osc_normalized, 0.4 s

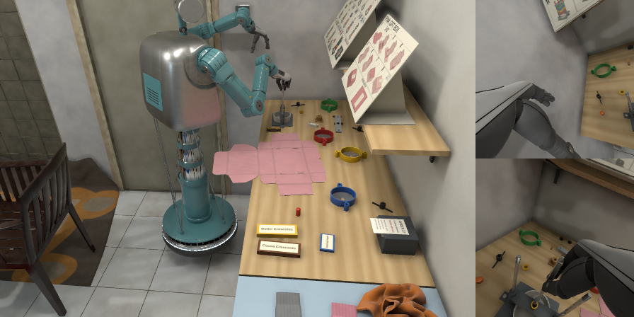R 535 -179 196, 24 24 -94, 70 -71 0, 0, tips 16 34 125, 16 52 126, 6 44 63. L 552 36 371, 0 0 -100, -100 0 0, 96, tips 15 12 123, 21 -106 124, 4 -106 125. Base. Camera -853 -1611 988, 50 69 -53, 79 -61 -5

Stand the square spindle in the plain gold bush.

[-0.005, 0.005, -0.033, 0.000, 0.000, 0.000, 0.99, 0.000, 0.000, 0.000, 0.000, 0.000, 0.000, 0.000, 0.000, 0.000, 0.000, 0.000, 0.000, 0.000, 0.000, 0.000, -1.00, 0.000, 0.000, 0.000, 0.000, 0.000, 0.000, 0.000, 0.000, 0.000, 0.000, 0.000, 0.000]
